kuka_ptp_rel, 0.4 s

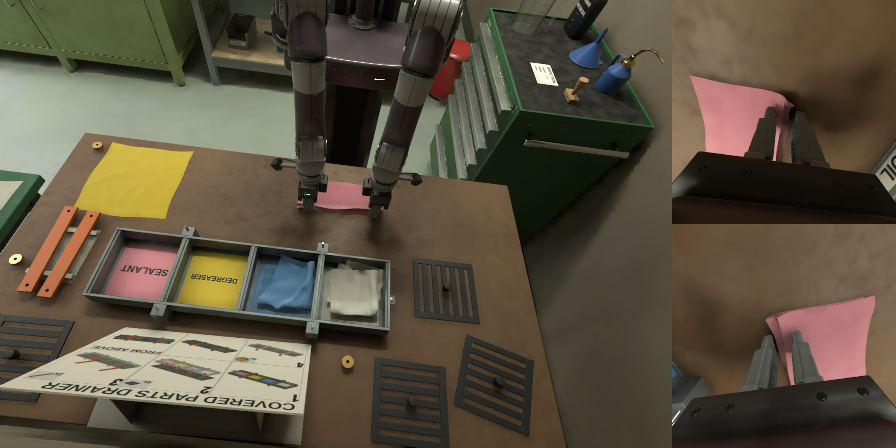R joints -14 43 37 75 -1 25 -76, 467 -91 23, 0 0 -100, -100 0 0, 22. L joints -13 45 32 81 1 23 -77, 461 93 25, 0 0 -100, 100 1 0, 23. Torso joints 807. Base. Camera 1019 -28 812, -53 2 -85, -9 99 8

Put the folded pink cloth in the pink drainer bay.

R: PTP_REL {A1 0.53, A2 2.77, A3 -2.17, A4 -3.47, A5 0.13, A6 2.94, A7 -0.67}
R: GRIP(25.1)
L: PTP_REL {A1 0.54, A2 2.61, A3 -2.02, A4 -3.53, A5 -0.01, A6 3.06, A7 -0.53}
L: GRIP(25.7)
